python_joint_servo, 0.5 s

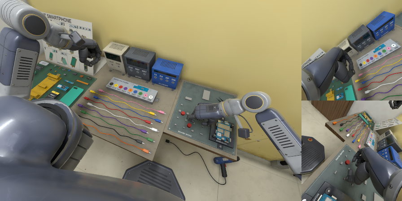R joints 51 58 -83 101 90 -78 -53, 392 -87 44, -1 3 -100, -12 99 3, 16, tips 17 25 106, 17 69 108, 7 43 74, -10 40 65, -22 39 59. L joints 88 73 -49 113 77 -98 13, 391 393 236, 0 0 -100, -100 0 0, 0, tips 17 -42 103, 19 -52 106, 6 -44 65, -10 -42 57, -21 -41 52. Torso joints 519. Base. Camera 99 28 567, 52 21 -83, 37 -93 0
right.servo_j([0.896, 1.018, -1.450, 1.759, 1.574, -1.355, -0.924])
right.gripper.move(0.016)
right.move_thumb(0.017, 0.025, 0.106)
right.move_index(0.017, 0.069, 0.108)
right.move_middle(0.007, 0.043, 0.074)
right.move_ring(-0.010, 0.040, 0.065)
right.move_little(-0.022, 0.039, 0.059)
left.servo_j([1.535, 1.266, -0.856, 1.976, 1.344, -1.708, 0.221])
left.gripper.move(0.000)
left.move_thumb(0.017, -0.042, 0.103)
left.move_index(0.019, -0.052, 0.106)
left.move_middle(0.006, -0.044, 0.065)
left.move_ring(-0.010, -0.042, 0.057)
left.move_little(-0.021, -0.041, 0.052)
torso.move(0.519)
base.move(0.000, 0.000, 0.000)

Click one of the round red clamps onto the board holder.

right.servo_j([0.829, 0.986, -1.481, 1.751, 1.516, -1.301, -0.893])
right.gripper.move(0.014)
right.move_thumb(0.017, 0.027, 0.106)
right.move_index(0.017, 0.068, 0.108)
right.move_middle(0.007, 0.043, 0.075)
right.move_ring(-0.010, 0.040, 0.066)
right.move_little(-0.021, 0.040, 0.059)
left.servo_j([1.535, 1.267, -0.855, 1.975, 1.345, -1.709, 0.221])
left.move_thumb(0.017, -0.038, 0.105)
left.move_index(0.020, -0.055, 0.107)
left.move_middle(0.006, -0.046, 0.061)
left.move_ring(-0.010, -0.043, 0.054)
left.move_little(-0.022, -0.043, 0.049)
